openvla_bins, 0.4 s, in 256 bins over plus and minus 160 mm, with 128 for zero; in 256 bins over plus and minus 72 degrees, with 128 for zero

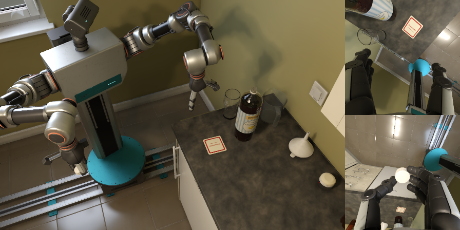R -332 191 1089, 4 64 76, -58 -61 54, 22, tips 0 -20 145, 23 18 146, 0 20 147, -23 16 146. L 129 -82 1297, 20 51 84, -66 70 -27, 126, tips 0 76 145, 23 -74 147, 0 -74 147, -23 -74 147. Base. Camera 1250, -4 -65 -76

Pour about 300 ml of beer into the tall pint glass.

128 128 128 128 128 128 15 128 128 128 128 128 128 128 128 128 128 128 128 183 150 194 137 147 72 255 128 128 128 128 128 128 128 128 128 128 128 128 128 128 128
